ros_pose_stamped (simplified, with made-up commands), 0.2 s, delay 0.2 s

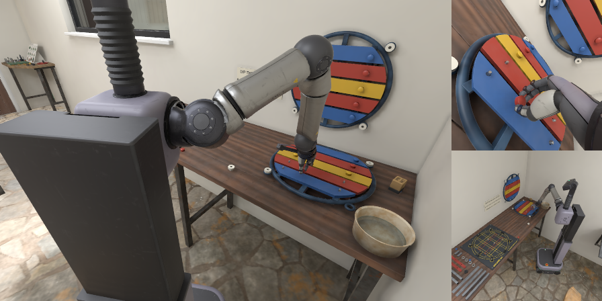R 385 -462 74, 0 1 -100, 89 -46 -1, 15, tips 13 26 104, 20 53 105, 5 52 105, -9 37 47. Base. Camera -376 -280 594, 85 14 -51, 17 -99 0
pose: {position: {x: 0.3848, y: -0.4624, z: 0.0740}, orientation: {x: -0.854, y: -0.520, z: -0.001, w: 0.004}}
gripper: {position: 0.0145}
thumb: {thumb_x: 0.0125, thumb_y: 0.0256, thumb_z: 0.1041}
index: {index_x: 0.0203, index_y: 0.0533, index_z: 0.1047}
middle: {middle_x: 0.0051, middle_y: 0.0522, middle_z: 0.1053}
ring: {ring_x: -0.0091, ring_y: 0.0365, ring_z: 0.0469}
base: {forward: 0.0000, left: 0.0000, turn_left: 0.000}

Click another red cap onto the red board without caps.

pose: {position: {x: 0.3743, y: -0.5949, z: 0.0857}, orientation: {x: -0.932, y: -0.362, z: 0.001, w: 0.000}}
gripper: {position: 0.0005}
thumb: {thumb_x: 0.0140, thumb_y: 0.0377, thumb_z: 0.1007}
index: {index_x: 0.0193, index_y: 0.0471, index_z: 0.1029}
middle: {middle_x: 0.0049, middle_y: 0.0461, middle_z: 0.1027}
ring: {ring_x: -0.0086, ring_y: 0.0361, ring_z: 0.0468}
